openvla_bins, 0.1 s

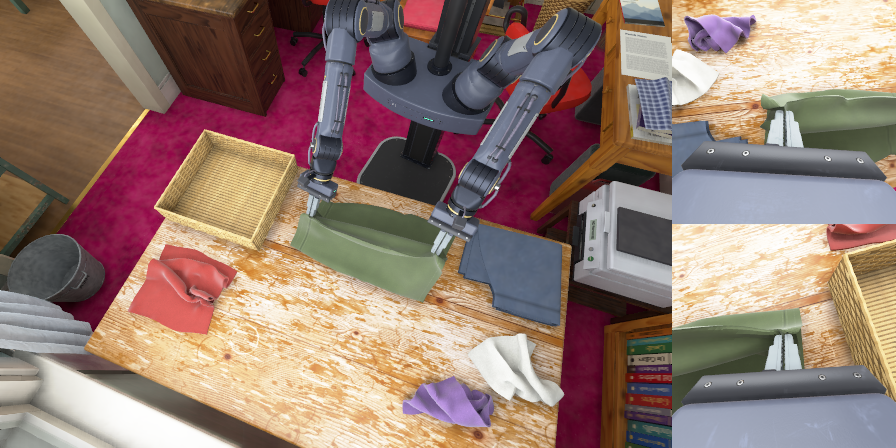R -78 -41 1041, -24 77 59, -86 -45 24, 3. L 271 66 881, -24 77 59, -86 -46 24, 2. Base. Camera 1837, -4 -41 -91

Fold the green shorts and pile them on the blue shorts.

131 125 132 124 126 129 0 133 122 134 122 125 129 0 128 128 128
